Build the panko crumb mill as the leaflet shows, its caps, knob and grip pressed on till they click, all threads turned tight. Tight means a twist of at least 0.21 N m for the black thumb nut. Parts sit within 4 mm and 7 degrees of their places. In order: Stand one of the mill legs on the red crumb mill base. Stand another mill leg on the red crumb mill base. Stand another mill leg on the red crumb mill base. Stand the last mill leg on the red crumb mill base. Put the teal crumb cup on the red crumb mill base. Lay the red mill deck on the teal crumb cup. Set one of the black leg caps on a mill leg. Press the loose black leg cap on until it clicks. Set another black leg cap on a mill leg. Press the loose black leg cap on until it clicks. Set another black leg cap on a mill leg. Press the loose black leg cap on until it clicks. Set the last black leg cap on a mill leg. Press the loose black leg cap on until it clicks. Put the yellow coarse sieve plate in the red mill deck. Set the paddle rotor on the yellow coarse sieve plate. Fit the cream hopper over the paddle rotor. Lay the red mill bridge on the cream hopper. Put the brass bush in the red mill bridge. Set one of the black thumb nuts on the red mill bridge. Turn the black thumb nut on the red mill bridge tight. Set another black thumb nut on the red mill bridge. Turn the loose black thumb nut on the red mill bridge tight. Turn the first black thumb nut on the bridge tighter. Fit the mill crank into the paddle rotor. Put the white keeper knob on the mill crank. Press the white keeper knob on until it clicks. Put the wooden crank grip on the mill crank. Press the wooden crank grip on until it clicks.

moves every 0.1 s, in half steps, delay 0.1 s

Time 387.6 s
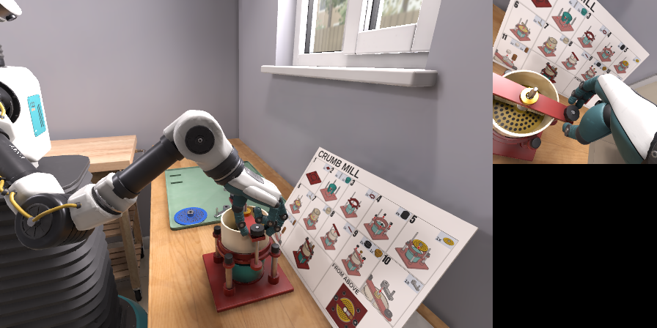C522 R509576355499600499594501535032t515523625i524570625m506570625r490540564l479539558e417565348

R498494501502410499500l500500502
R498494501502422499500
R496496502502448499500r500500501
R496496502502476499500
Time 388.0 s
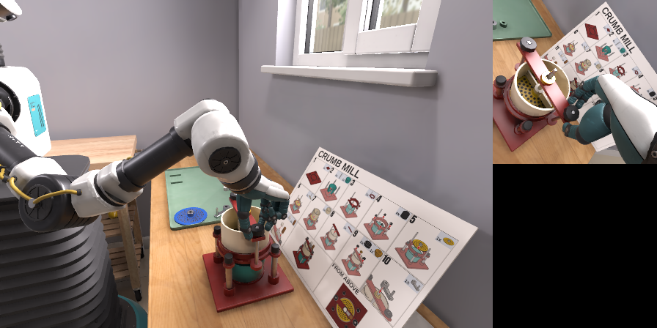C522 R509576355500600500562500579032t515523625i524570625m506570625r490540566l478539560e423556350

R496496502500494500500
hold
R496496502
Rt500506500i500496500m500496500
R496496502500502500500
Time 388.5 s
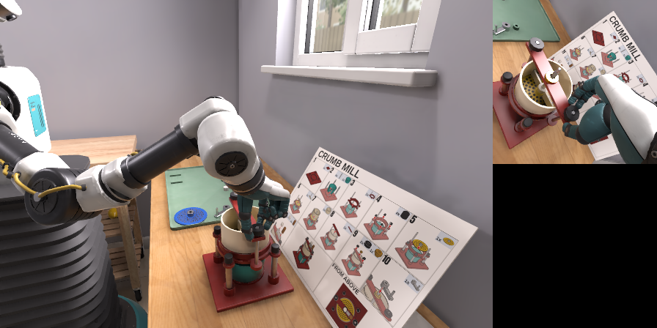C522 R509576355500600500560500580032t515523625i524570625m506570625r490540566l478539560e424555350

R496496502500504500500m500496500
R496496502500506500500i499500500m500499500
R496496502500514500500t502515496i499494499m500494498r500500498l501500498
R496496502500532500500t503529489i498487496m499487495r500500497l501500497
